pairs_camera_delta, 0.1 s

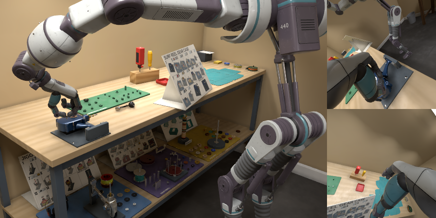R 164 -631 1653, -3 93 37, -43 -35 83, 119, tips 21 -14 152, 30 130 154, 6 130 155. L -387 29 1231, -7 88 47, -87 18 -46, 0, tips 24 -45 133, 27 -68 135, 9 -55 80. Base. Camera 584, 3 -93 -37

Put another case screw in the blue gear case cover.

R: position x=+0 y=+0 z=+0 thumb thumb_x=+0 thumb_y=+0 thumb_z=+0 | L: position x=+0 y=+3 z=+0 rotation rx=-0.4 ry=-0.1 rz=+0.2 thumb thumb_x=+1 thumb_y=-4 thumb_z=-2 index index_x=+1 index_y=+2 index_z=-2 middle middle_x=+0 middle_y=+0 middle_z=+0 | base forward=+0 left=+0 turn_left=+0.0
